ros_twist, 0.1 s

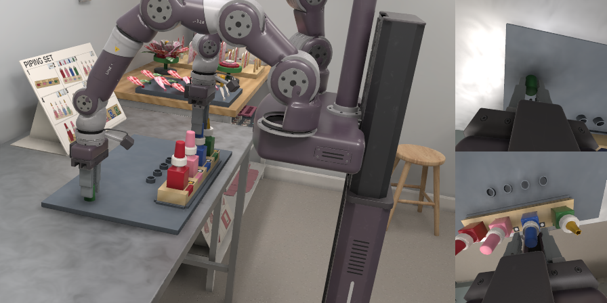R 316 -42 158, 0 0 -100, -1 -100 0, 42. L 505 222 43, -1 0 -100, 0 -100 0, 23. Base. Camera -22 1276 596, 18 -92 -35, -97 -22 10

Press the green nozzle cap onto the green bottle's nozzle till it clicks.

right_twist: {linear: {x: 0.004, y: 0.004, z: 0.059}, angular: {x: 0.00, y: 0.00, z: 0.00}}
right_gripper: {position: 0.042}
left_twist: {linear: {x: 0.000, y: -0.009, z: 0.095}, angular: {x: 0.00, y: 0.00, z: 0.00}}
left_gripper: {position: 0.013}
cmd_vel: {linear: {x: 0.000, y: 0.000}, angular: {z: 0.00}}
